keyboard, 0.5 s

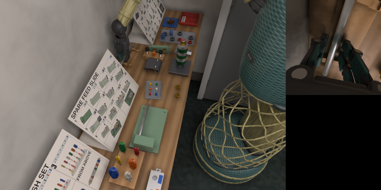R -170 988 1002, 0 100 0, 93 0 -36, 36. Base. Camera 1021, -4 82 58, 100 5 0

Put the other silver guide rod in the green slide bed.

> f2 x36
